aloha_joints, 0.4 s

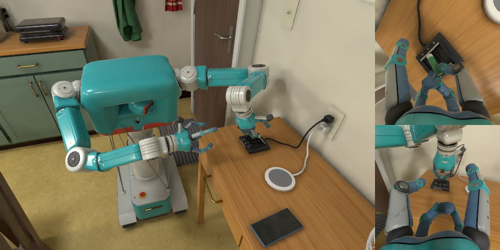R joints 75 6 -44 80 102 -38 85, 435 242 110, -15 99 -7, 78 8 -62, 64, tips 0 -38 124, 72 0 123, 0 39 124, 17 0 79. L joints 75 86 -47 116 -95 116 46, 431 441 62, 0 41 -91, 100 1 0, 9, tips 0 11 123, 73 0 123, 0 -11 124, 17 0 79. Torso joints 202. Camera 1016 16 644, -76 20 -62, 26 96 -1
[1.311, 1.502, -0.819, 2.027, -1.662, 2.031, 0.799, 0.07, 0.000, 0.011, 0.123, 0.073, 0.000, 0.123, 0.000, -0.011, 0.124, 0.017, 0.000, 0.079, 1.305, 0.105, -0.770, 1.404, 1.774, -0.665, 1.475, 0.50, 0.000, -0.038, 0.124, 0.072, 0.000, 0.123, 0.000, 0.039, 0.124, 0.017, 0.000, 0.079, 0.202]

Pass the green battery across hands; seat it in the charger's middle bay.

[1.354, 1.510, -0.935, 2.017, -1.657, 1.975, 0.789, 0.00, 0.000, 0.003, 0.119, 0.073, 0.000, 0.123, 0.000, 0.002, 0.116, 0.017, 0.000, 0.080, 1.302, 0.103, -0.769, 1.402, 1.776, -0.666, 1.470, 0.50, 0.000, -0.039, 0.123, 0.072, 0.000, 0.123, 0.000, 0.039, 0.124, 0.017, 0.000, 0.080, 0.203]
